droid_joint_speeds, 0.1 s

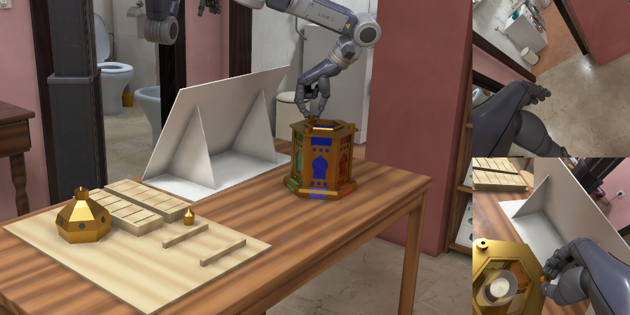R joints 9 67 -86 16 94 -103 -157, 513 -196 178, 0 0 -100, -96 28 0, 10, tips 15 33 124, 24 59 126, 7 57 126, -10 40 66, -22 39 60. L joints 79 20 -11 119 9 -102 -3, 243 549 355, 0 0 -100, -50 -86 0, 96, tips 15 12 123, 21 -106 124, 4 -106 125, -13 -107 122, -28 -104 102. Torso joints 792. Base. Camera 283 -1621 553, 3 94 -33, 100 -3 1

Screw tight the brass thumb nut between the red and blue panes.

[0.03, 0.00, 0.00, 0.05, 0.00, 0.00, 0.03, 1.00, 0.005, 0.034, -0.012, -0.005, -0.012, -0.006, -0.001, -0.015, -0.004, 0.000, 0.000, -0.010, 0.005, 0.000, -0.010, 0.01, 0.00, 0.01, 0.00, 0.01, 0.00, -0.01, 0.00, 0.000, 0.000, 0.000, 0.000, 0.000, 0.000, 0.000, 0.000, 0.000, 0.000, 0.000, 0.000, 0.000, 0.000, 0.000, 0.000, 0.000, 0.000, 0.00]
